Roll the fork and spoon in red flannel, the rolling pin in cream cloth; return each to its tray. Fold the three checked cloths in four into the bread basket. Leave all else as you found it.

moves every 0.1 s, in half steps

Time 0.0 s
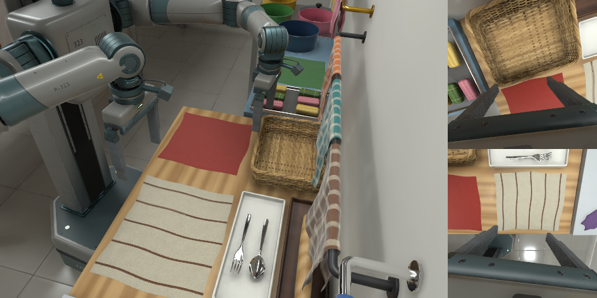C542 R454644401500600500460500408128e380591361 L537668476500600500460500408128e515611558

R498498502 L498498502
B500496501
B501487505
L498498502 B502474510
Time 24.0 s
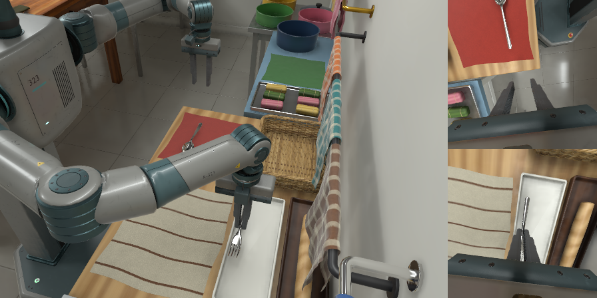C542 R515682382500600499597500475007e441611340 L484672534500600499403500525043e445618608

R473484558
R468486569
R463488581
R460490589
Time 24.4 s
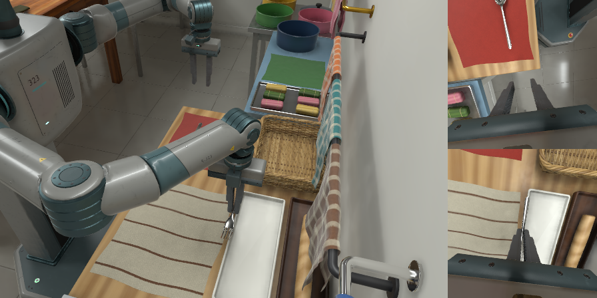C542 R511680391500600499597500475007e443610342 L484672534500600499403500525043e445618608

R457490597e521492532
R457490601e523490536
R455492602e524490540
R455494602e526490547
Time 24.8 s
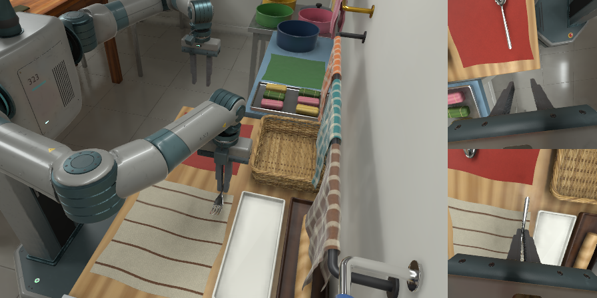C542 R504679410500600499597500475007e446608348 L484672534500600499403500525043e445617608

R457494601
R461494597
R463498593
R466500589
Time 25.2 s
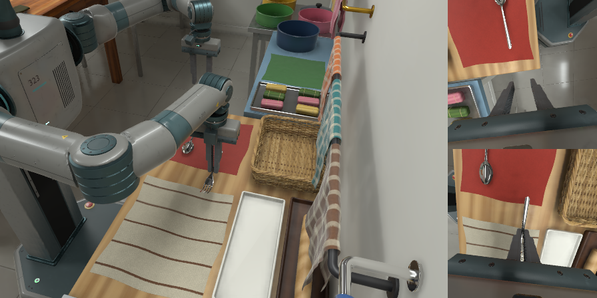C542 R497678428500600499597500475007e451606356 L484672534500600499403500525043e445618608

R466504591
R467508593
R467514599e528504571
R467516601
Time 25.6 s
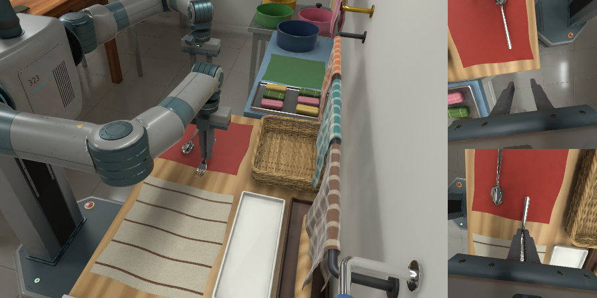C542 R491680444500600499597500475007e456607367 L484672534500600499403500525043e445618608

R467518603
R467520603
R469524602
R469524598
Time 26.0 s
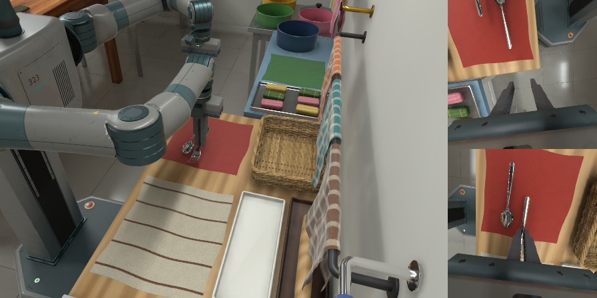C542 R486683462500600499597500475007e460609382 L484672534500600499403500525043e445618608

R472524592
R474522586e511514579
R477520576502500498500
R480518566
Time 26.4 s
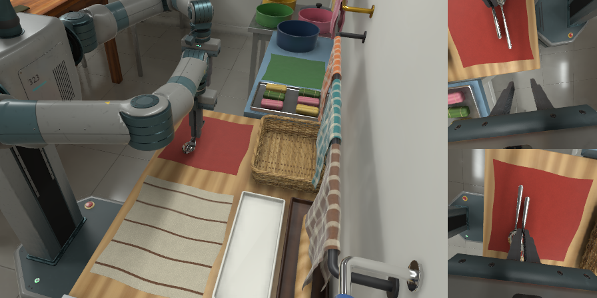C542 R482688478500600499597500475007e462611396 L484672534500600499403500525043e446618608

R483514553
R486512539
R492506523
hold
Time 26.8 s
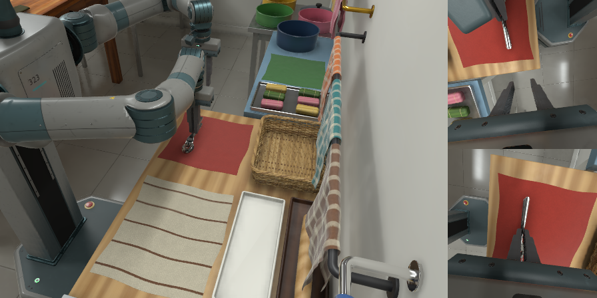C542 R480690486500600500597500475007e463613403 L484672534500600499403500525043e446618608

hold
hold
R496504496
R495510493
R497510494
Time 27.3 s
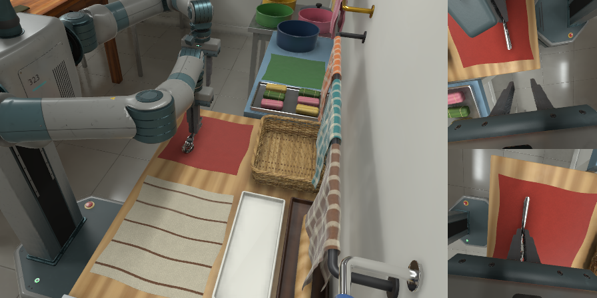C542 R479691486500600500597500475007e463614403 L484672534500600499403500525043e446618608

hold
R498500498
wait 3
R498500498
R498502498
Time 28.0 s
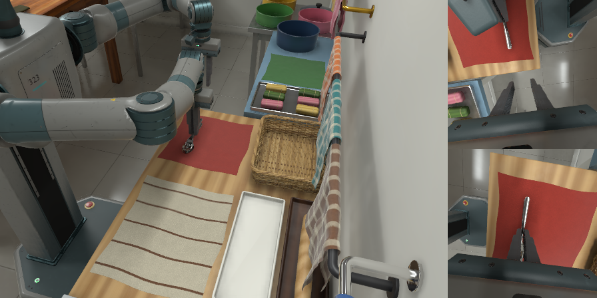C542 R479692485500600500597500475007e463614402 L484672534500600499403500525043e446618608

R498504498
R496504500
R496504500
R496504500
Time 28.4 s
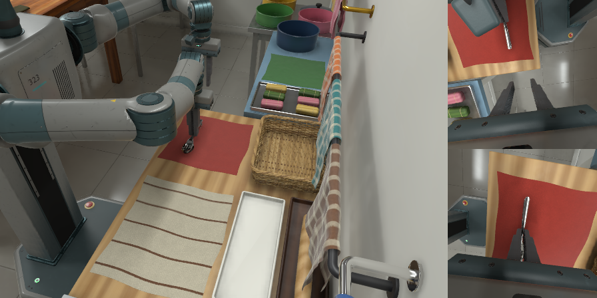C542 R479693485500600500597500475007e463615402 L484672534500600499403500525043e446618608

R498504498
R498504498
R498504498
R498504500
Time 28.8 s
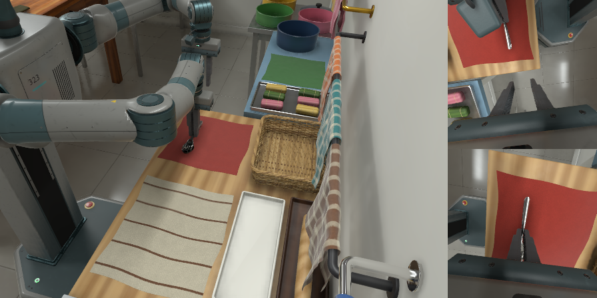C542 R479694485500600500597500475007e463616402 L484672534500600499403500525043e446618608

R498506500
hold
hold
R498498498
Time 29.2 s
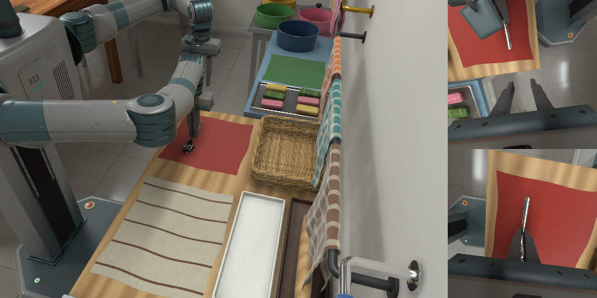C542 R479695485500600500597500475007e463616403 L484672534500600499403500525043e446618608

hold
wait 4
R496498498500500500510
R496498498500500500505
hold
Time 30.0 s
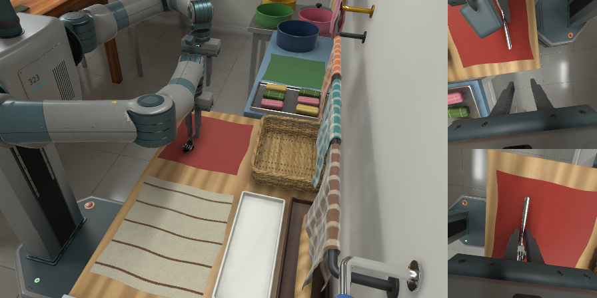C542 R479695485500600500597500475014e463616402 L484672534500600499403500525043e446618608

hold
R498498500500500500504
hold
hold
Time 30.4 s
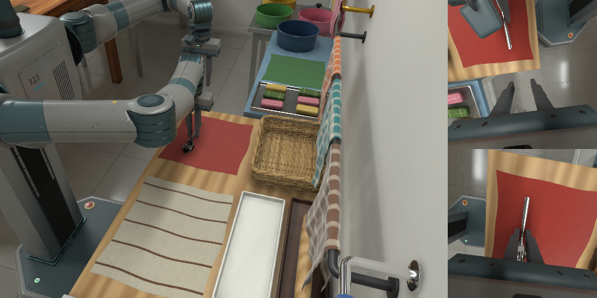C542 R479695485500600500597500475016e463616402 L484672534500600499403500525043e446618608

hold
R498498498500500500506
hold
R498498498500500500504
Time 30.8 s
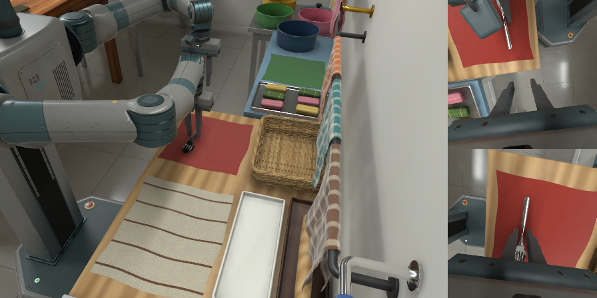C542 R479695485500600500597500475022e463616403 L484672534500600499403500525043e446618608

hold
hold
hold
R496484500 L496500498
R496470498 L495502493
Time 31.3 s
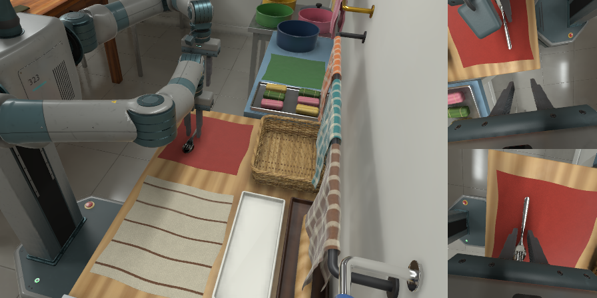C542 R479694485500600500597500475026e463616402 L484672534500600499403500525043e446618608

R496458498 L491506491
R494458495 L489508489
R492466495 L487512487
R489478491 L485514485
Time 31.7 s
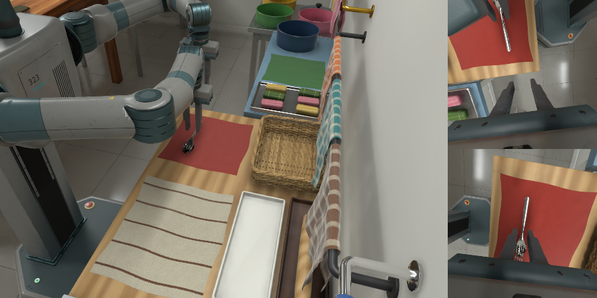C542 R479688485500600500597500475026e462612402 L483674532500600499403500525043e446618608

R483490484 L484518480
R476498476 L480522476500500500496
R465504465 L479528470
R458506456 L477532468500500500496
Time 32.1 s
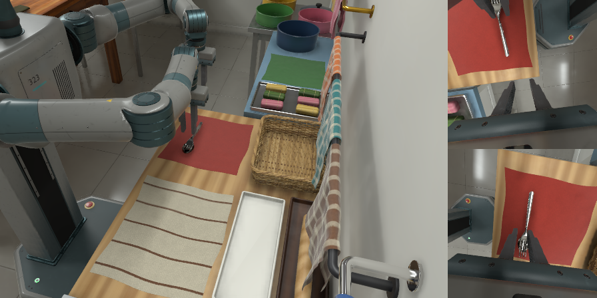C542 R475687481500600500597500475026e462612398 L480678529500600499403500525039e448620606

R450508449 L473536463
R447510445e495500449 L473536463500500500496
R445510445 L473536463
R445510445 L475536464500500500497
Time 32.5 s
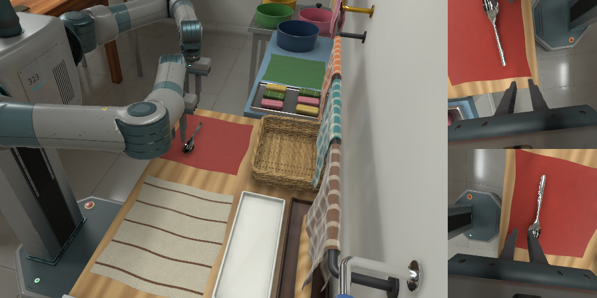C542 R466689471500600500597500475026e461612388 L476685522500600500403500525028e452622604

R447510447 L475534466
R452510450 L477530468
R460508458 L482524474
R469506467 L486518479
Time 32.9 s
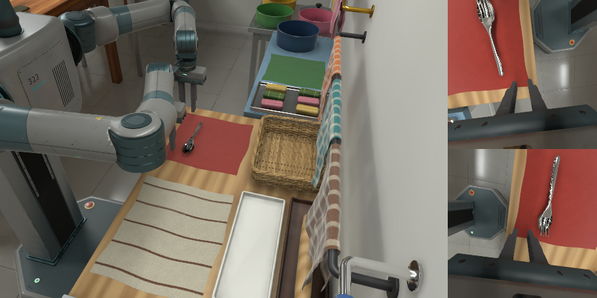C542 R459691464500600500597500475026e460612380 L473690517499600500403500525028e456625600

R480504480 L491510487
L495504493500500500497
L496500498500500500497
hold
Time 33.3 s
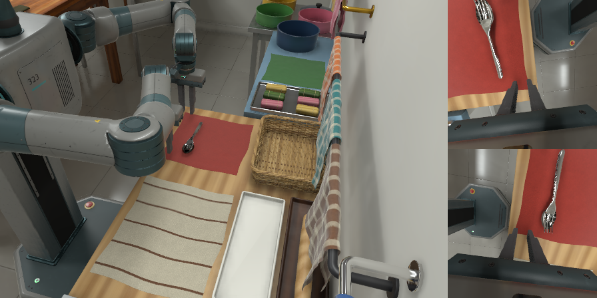C542 R457692461500600500597500475026e459613378 L472692516499600500403500525025e457626599

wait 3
R496504500 L498504500
R494512501 L498512502
R494520503 L500520502
R494524503 L500524504
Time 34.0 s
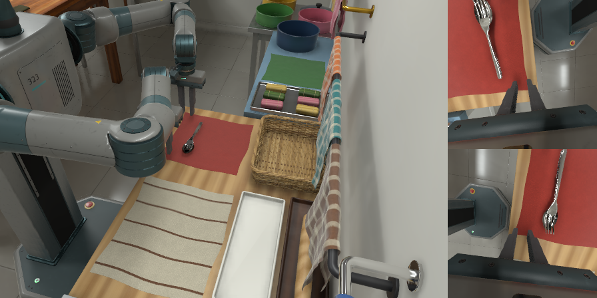C542 R456694462500600500597500475026e460614378 L472694516499600500403499525025e456627599

R496522504 L500522504
R494518501 L498518502
R496510502
R496504500
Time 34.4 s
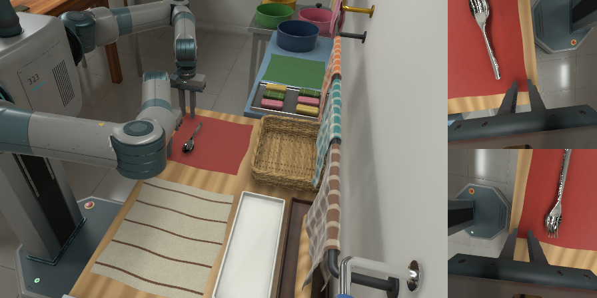C542 R456697462500600500597500475026e460617379 L472697517499600500403499525025e456628600

hold
hold
L498498500
R498500498 L498500500
R498502498 L498502500
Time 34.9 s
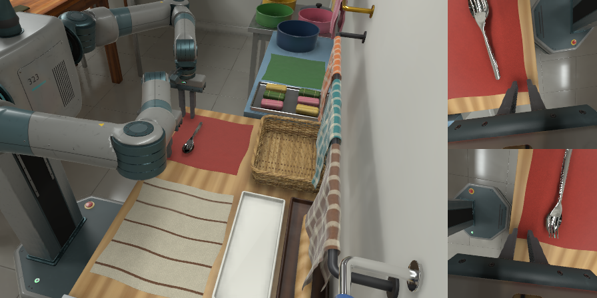C542 R456698462500600500597500475026e460617379 L472698517499600500403499525025e456628600

R498504498 L498504498
R498506500 L498504498
R498506500 L498504498
R498506500 L498506498
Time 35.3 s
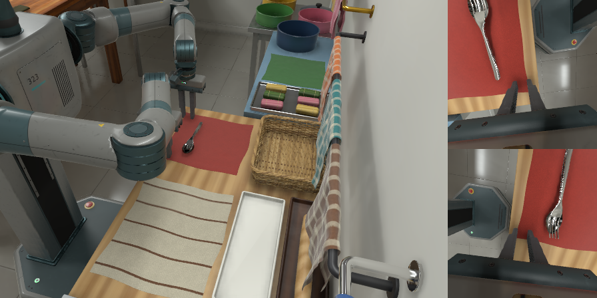C542 R456698462500600500597500475026e460617379 L472698517500600500403500525025e456629600

L498504498
R498504500500500500494 L498504498500500500495
R500504498
R500504498500500500490 L500504498498500500495
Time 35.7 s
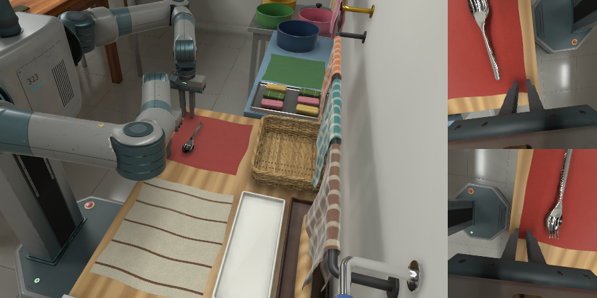C542 R456698462500600500597500475016e460617379 L472698517500600500403500525017e456629600

R502504498 L500502498
R502504498500500500496 L502502498500500500494
R502502496
R502502496500500500496 L504504498500500500497
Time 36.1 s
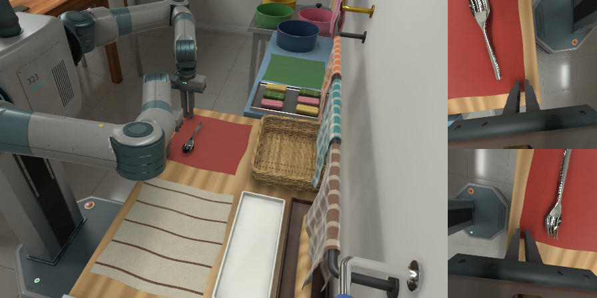C542 R456698462500600500597500475008e460617379 L473698516500600500403500525009e456629600

R502504496
R502504498500502500497 L502502498500500500497
R502504498 L502502498
R502504496 L504504498
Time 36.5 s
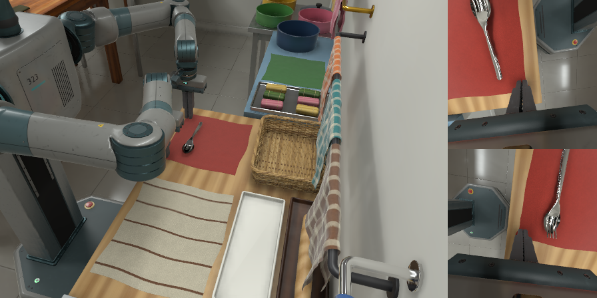C542 R457698462500600500597500475001e460618379 L473698516500600499403500525003e456629599

R502504496 L504504498500500500495
R502504496 L504502498
hold
hold
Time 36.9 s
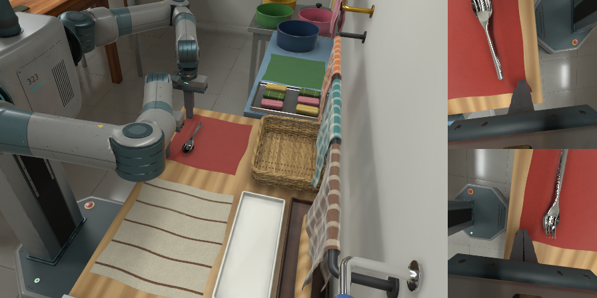C542 R457698462500600500597500474000e460618378 L474698516500600499403500525000e456629599

hold
R500498498 L500498500
R500492496500500498509 L500492500500500500510
R500486496 L500488500500500500509
R498484496500500500525 L500484498500500500520
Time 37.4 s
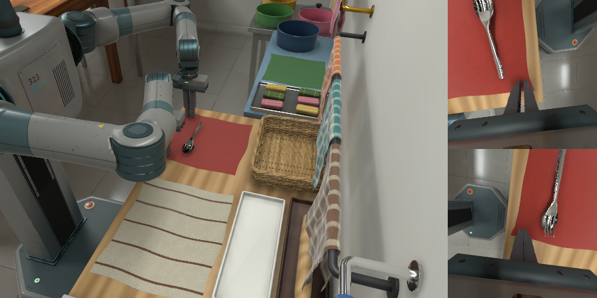C542 R458697462500600500597500474000e460617378 L474697516499600499403500525010e456629599

R502488496 L502486498
R507494495500500500540 L508492497500500500527
R513498491500500500540 L514498497
R517498489500500500540 L516500495500500500513
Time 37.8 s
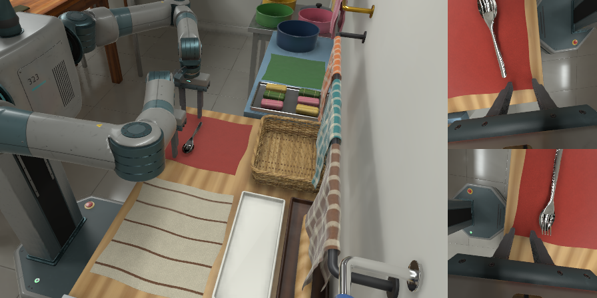C542 R459696461500600500597500474040e459616377 L476696516499600499403499525051e457628599

R517498491500500500524 L514498497
R513498493 L510498497
R507502495 L506502499
R502508496 L502506498
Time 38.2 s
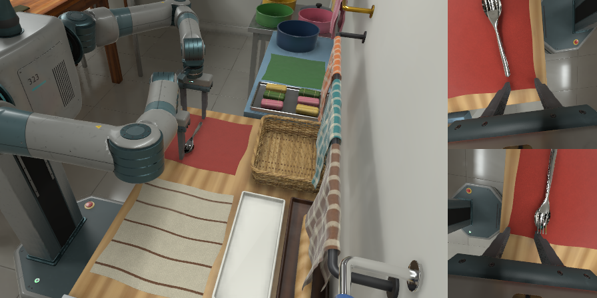C542 R462696460500600500597500475064e459616376 L478696516499600499403499525064e457628598

R498512498 L498510498
R498512500 L498510498
L498508498
hold
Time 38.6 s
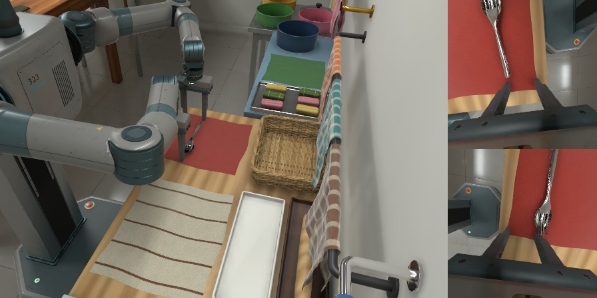C542 R462698460500600500597500474064e459618376 L478698516499600499403500525064e457629598

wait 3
R498500498
R498502498 L498502500
hold
R498504498
hold
L498504500
R498504498500500500493 L498504500500500500493
R500504498 L500504498
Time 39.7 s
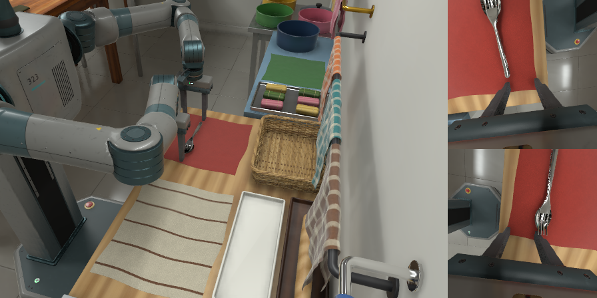C542 R462698460500600500597500474064e459618376 L478698516500600499403500525058e457629598

R502504498500500500490 L502504498500500500494
R504504498 L502502498
R504504496500500500494 L504502498500500500496
R504502496
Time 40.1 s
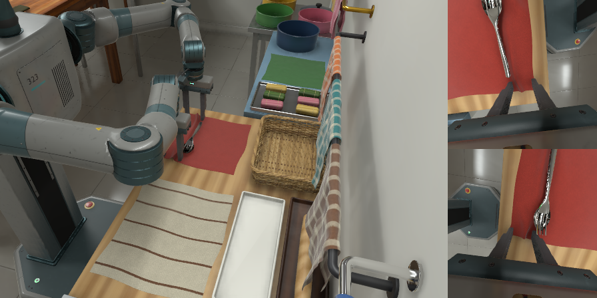C542 R463698460500600500597500474049e459618376 L479698516500600499403500525049e458629598

R504504496500500500496 L504504496500500500495
R504504496 L504504496
R504504496500500500495 L504502496500500500496
R504504496 L504502498
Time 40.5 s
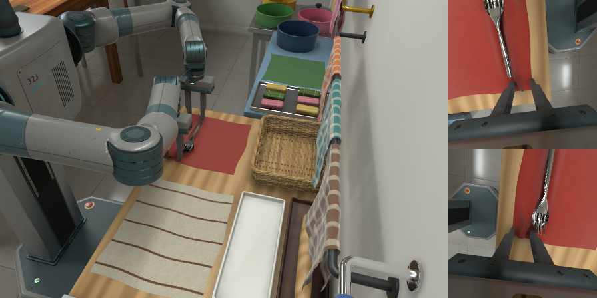C542 R464698459500600500597500474040e459618376 L480698515500600499403500525040e458629597

R504502496500500500496 L504502498500500500495
R504504496 L504504496
R504504496500500500495 L504504496500500500495
L504502496
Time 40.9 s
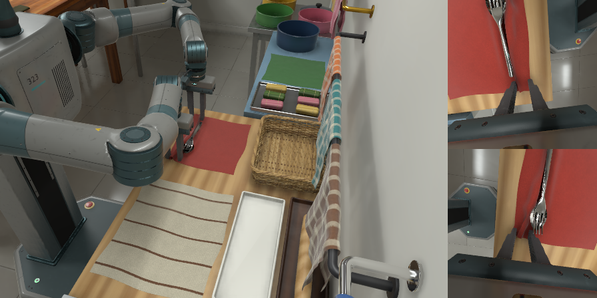C542 R465698459500600500597500474031e459618375 L481698515500600499403500525030e459629597

R502504498500500500495 L504502498500500500496
R504504496 L504504498
R504504496500500500496 L504504498500500500495
R504504496 L504502496
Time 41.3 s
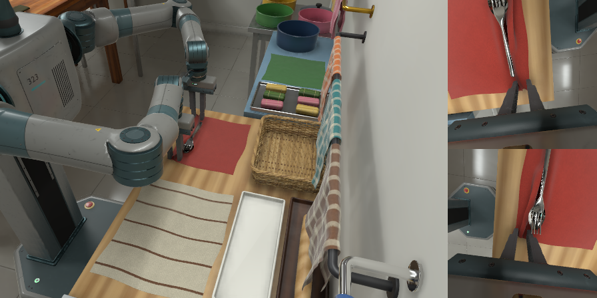C542 R465698459500600500597500474022e459618375 L482698515500600499403500525022e459629597

R504504498500500500495 L504502496500500500495
R504504496 L504504496
R504504496500500500495 L504504498500500500494
hold
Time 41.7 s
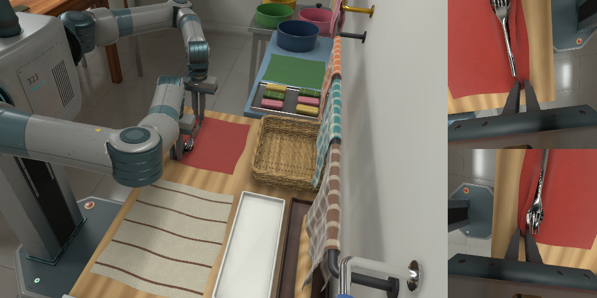C542 R466698459500600500597500474013e459618375 L483698514500600499403500525012e459629596

R502504498500500500496 L502502498500500500497
R504504496 L504502498
R502504496500500500497 L504504498500500500496
R504504496 L504504498
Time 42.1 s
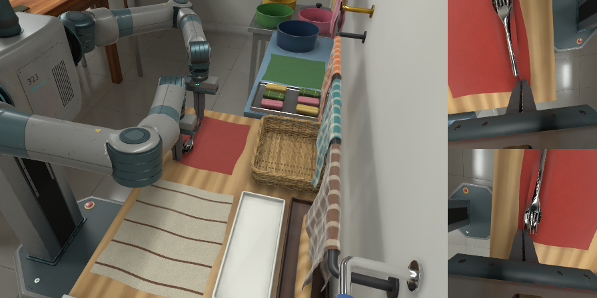C542 R467698458500600500597500474003e459618375 L483698514500600499403500526003e460630596

L504504498
R504504496 L504502496
L504504498
hold
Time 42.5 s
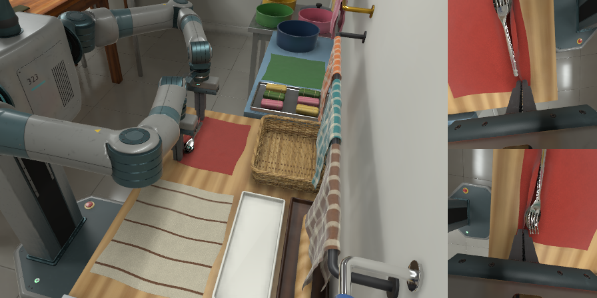C542 R468698458500600500597500474003e459618375 L484698514500600499403500526003e460630596

hold
hold
hold
R500502498 L500502498
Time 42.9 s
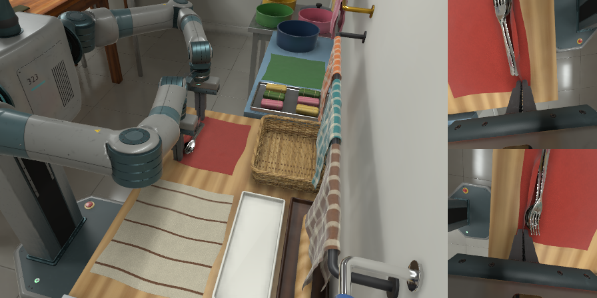C542 R468698458500600500597500474003e459618375 L484698514500600499403500526003e460630596

L500500498
R500498498 L500498498
R500494498 L500494500
R500490498 L498490500500500502500
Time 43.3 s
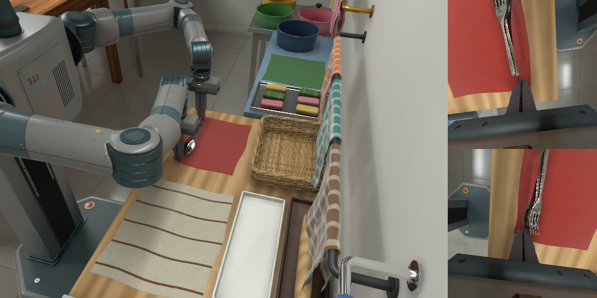C542 R469698458500600500597500474002e459618375 L485698514499600499403500526003e460630595

R498486498500500504500 L498486500502500504500
R498484498501500508500 L498482498503500508500
R498482498503500512500 L500480498505500512500
R500482498505500516500 L500480498505500516500
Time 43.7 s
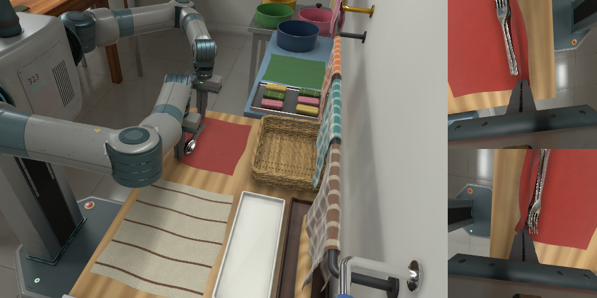C542 R469696458496600501597504475002e459617374 L485696514495600501403495525003e462629594

R500480498506500521500 L500480498504500518500
R500482498506500523500 L500480498506500521500
R500484498506500523500 L500482498506500523500
R502488496508500525500 L502486496508500525500
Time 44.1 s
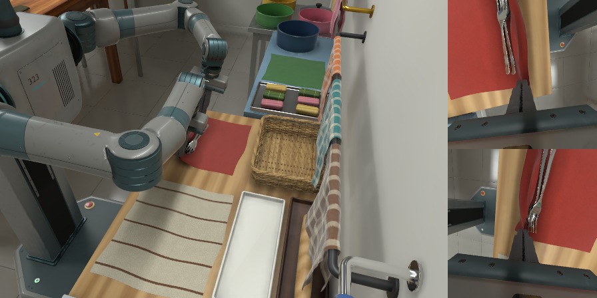C542 R469692458481598504595519475002e458619374 L485692514481598504405481525003e465628590

R506488497508500527500 L504488496509500529500
R509490495509500531500 L509490495509500533500
R510490497509500535500 L511490495509500535500
R511492495509500535500 L512492495509500535500e539494447
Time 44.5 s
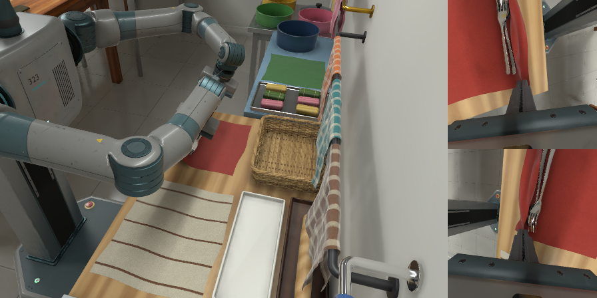C542 R471691457463592509589538476002e459624374 L487691513462592509411461523003e471629583

R512492495509500533500 L512492495509502533500e539484445
R511494495509500531500 L512492495509502529500e537480445
R511496495507500529500 L511494495510500527500e535476445
R511500495508500527500 L511500495508500525500e533482445
